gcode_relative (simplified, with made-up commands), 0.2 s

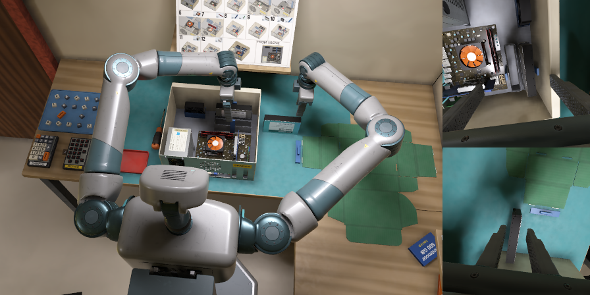R 642 -351 1037, 0 0 -100, -100 0 0, 40. L 635 -86 1047, 7 -7 -100, 100 0 7, 128. Base. Camera -242 -151 2401, 45 5 -89, 10 -100 -1

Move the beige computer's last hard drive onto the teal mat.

T2 G91 G1 X7.1 Y4.5 Z1.5 A1.4 B-1.8 C0.0 S128.0
